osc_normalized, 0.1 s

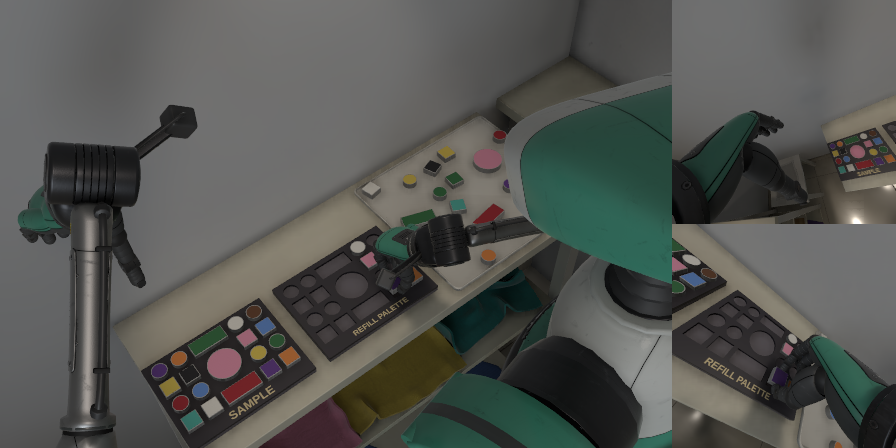R 428 -137 41, 0 0 -100, 98 -19 0, 12, tips 16 29 125, 16 66 126, 6 45 62, -10 42 56, -22 42 51. L 499 262 470, 0 0 -100, -100 0 0, 96, tips 15 12 123, 21 -106 124, 4 -106 125, -13 -107 122, -28 -104 102. Base. Camera -58 442 1096, 47 -44 -77, -74 -67 -7

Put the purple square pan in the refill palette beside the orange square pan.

[-0.005, -0.009, -0.023, 0.000, 0.000, 0.000, 1.00, 0.000, 0.000, 0.000, 0.000, 0.000, 0.000, 0.000, 0.000, 0.000, 0.000, 0.000, 0.000, 0.000, 0.000, 0.000, 0.000, 0.000, 0.000, 0.000, 0.000, 0.000, -1.00, 0.000, 0.000, 0.000, 0.000, 0.000, 0.000, 0.000, 0.000, 0.000, 0.000, 0.000, 0.000, 0.000, 0.000, 0.000, 0.000, 0.000, 0.000]
